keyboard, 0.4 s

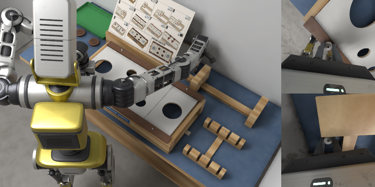R 334 1343 1132, 0 100 0, -46 0 -89, 25. L -223 1229 951, 0 100 0, 100 0 0, 25. Base. Camera 2208, 3 81 58, 100 -3 0

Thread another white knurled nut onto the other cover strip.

R> r23 x15 L> f5 x15
